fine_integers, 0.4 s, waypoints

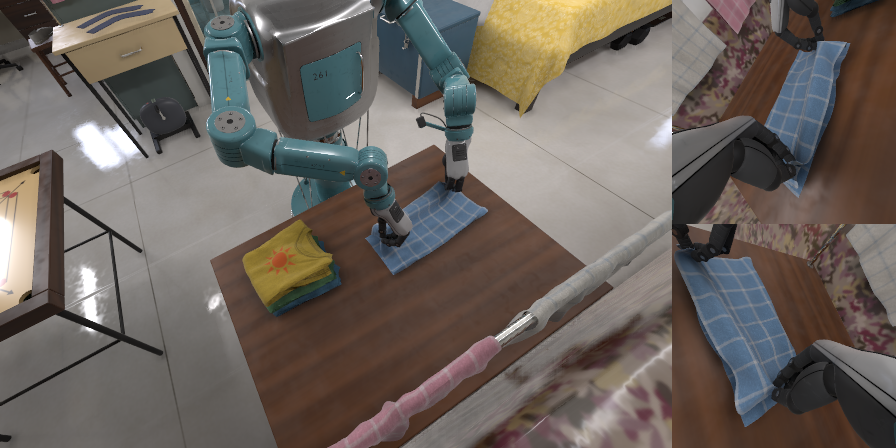R 595 -139 769, -27 -21 -94, 86 38 -33, 0, tips 16 43 123, 22 55 125, 5 52 124. L 553 110 762, -16 14 -98, -87 46 20, 0, tips 16 -43 122, 22 -56 125, 5 -55 124. Base. Camera 939 -397 1430, -55 22 -81, 51 85 -12
59528,-13856,76934,-16077,-25087,4923,0,1568,4306,12289,2192,5513,12474,457,5182,12387,55280,10983,76202,15773,-26268,-3072,0,1554,-4341,12237,2158,-5633,12503,455,-5478,12429,0,0,0

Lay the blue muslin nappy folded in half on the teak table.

59725,-14222,76167,-16784,-25362,7393,0,1646,5302,11887,2080,4634,12136,464,5012,12310,55278,11139,75592,13954,-27515,-5478,0,1663,-5604,11722,2070,-4655,12148,471,-5181,12297,8,1,0
